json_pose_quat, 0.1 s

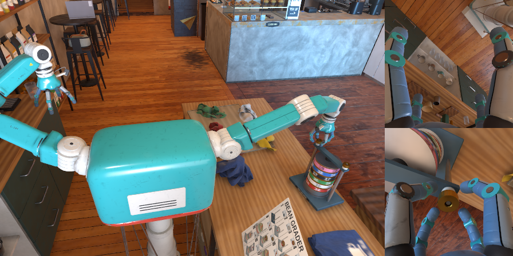R 158 -831 282, 1 1 -100, 96 -27 1, 46, tips 0 -29 123, 29 0 123, 0 30 123, -29 0 123. L 333 374 522, 0 0 -100, 0 -100 0, 126, tips 0 73 123, 73 0 123, 0 -73 123, -73 0 123. Base. Camera -685 9 1073, 79 -17 -59, -20 -98 2
{"right": {"position": [0.158, -0.831, 0.282], "rotation": [0.000, 0.798, 0.603, 0.004], "gripper": 0.046, "thumb": [0.000, -0.029, 0.123], "index": [0.029, 0.000, 0.123], "middle": [0.000, 0.030, 0.123], "ring": [-0.029, 0.000, 0.123]}, "left": {"position": [0.333, 0.374, 0.522], "rotation": [0.001, 1.000, 0.001, 0.001], "gripper": 0.126, "thumb": [0.000, 0.073, 0.123], "index": [0.073, 0.000, 0.123], "middle": [0.000, -0.073, 0.123], "ring": [-0.073, 0.000, 0.123]}, "base": [0.000, 0.000, 0.000]}

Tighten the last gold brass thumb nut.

{"right": {"position": [0.158, -0.830, 0.282], "rotation": [-0.001, 0.635, 0.772, 0.004], "ring": [-0.030, 0.000, 0.123]}}
